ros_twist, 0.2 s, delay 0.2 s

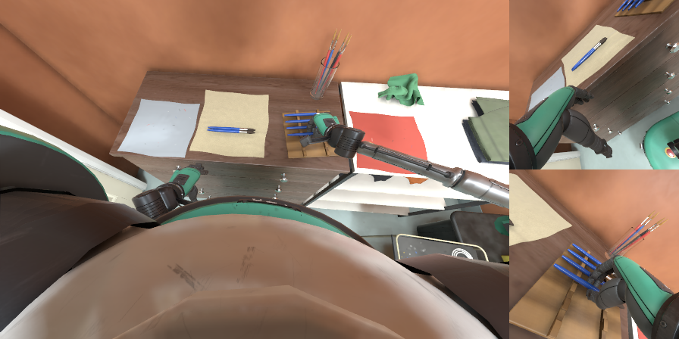R 469 -146 181, 21 5 -98, 95 20 22, 7, tips 15 36 124, 24 58 125, 6 58 125, -10 41 57, -21 40 52. L 204 218 167, 0 0 -100, -100 0 0, 96, tips 15 12 123, 21 -106 124, 4 -106 125, -13 -107 122, -28 -104 102. Base. Head 9 66. Camera 72 9 720, 38 6 -92, 15 -99 0

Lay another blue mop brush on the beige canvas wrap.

right_twist: {linear: {x: -0.008, y: 0.125, z: 0.074}, angular: {x: -0.03, y: -0.01, z: 0.00}}
right_gripper: {position: 0.000}
right_thumb: {thumb_x: 0.000, thumb_y: 0.000, thumb_z: 0.000}
right_index: {index_x: 0.000, index_y: 0.000, index_z: 0.000}
right_middle: {middle_x: 0.000, middle_y: 0.000, middle_z: 0.000}
right_ring: {ring_x: 0.000, ring_y: 0.000, ring_z: 0.000}
right_little: {little_x: 0.000, little_y: 0.000, little_z: 0.000}
left_twist: {linear: {x: 0.000, y: 0.000, z: 0.000}, angular: {x: 0.00, y: 0.00, z: 0.00}}
left_gripper: {position: 0.096}
left_thumb: {thumb_x: 0.000, thumb_y: 0.000, thumb_z: 0.000}
left_index: {index_x: 0.000, index_y: 0.000, index_z: 0.000}
left_middle: {middle_x: 0.000, middle_y: 0.000, middle_z: 0.000}
left_ring: {ring_x: 0.000, ring_y: 0.000, ring_z: 0.000}
left_little: {little_x: 0.000, little_y: 0.000, little_z: 0.000}
cmd_vel: {linear: {x: 0.000, y: 0.000}, angular: {z: 0.00}}
head: {pan: 0.00, tilt: 0.00}
